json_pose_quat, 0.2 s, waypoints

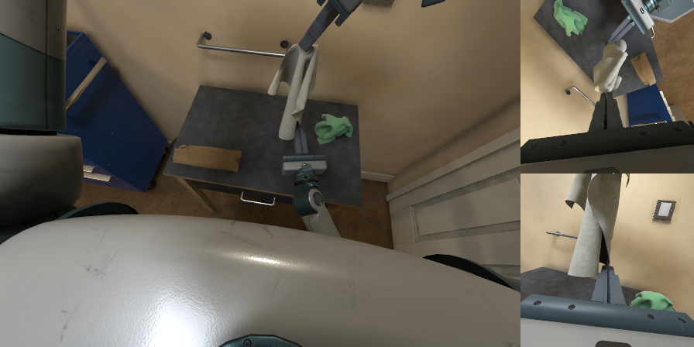R 539 -56 946, 98 19 4, 19 -98 1, 2. L 533 -25 1226, 34 34 -88, -88 45 -16, 2. Base. Camera 113 8 1471, 41 6 -91, 15 -99 0
{"right": {"position": [0.539, -0.056, 0.946], "rotation": [0.064, -0.690, -0.068, -0.718], "gripper": 0.002}, "left": {"position": [0.533, -0.025, 1.226], "rotation": [0.243, -0.523, 0.815, 0.055], "gripper": 0.002}, "base": [0.000, 0.000, 0.000]}

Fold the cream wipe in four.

{"right": {"position": [0.536, -0.054, 0.948], "rotation": [0.156, -0.677, -0.154, -0.703], "gripper": 0.004}, "left": {"position": [0.534, -0.019, 1.224], "rotation": [0.186, -0.544, 0.818, 0.012], "gripper": 0.000}}
